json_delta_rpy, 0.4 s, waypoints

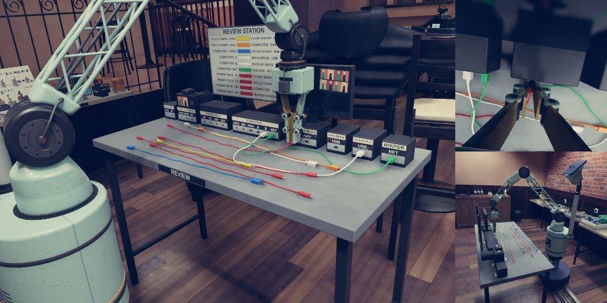R 778 -214 46, 0 0 -100, -1 -100 0, 10. Base. Camera -251 -874 466, 67 65 -36, 67 -74 -8

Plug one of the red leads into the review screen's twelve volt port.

{"arm": {"position": {"x": 12.2, "y": -0.5, "z": 0.2}, "rotation": {"roll": 0.0, "pitch": -0.2, "yaw": 0.0}, "grip": 0.00}}
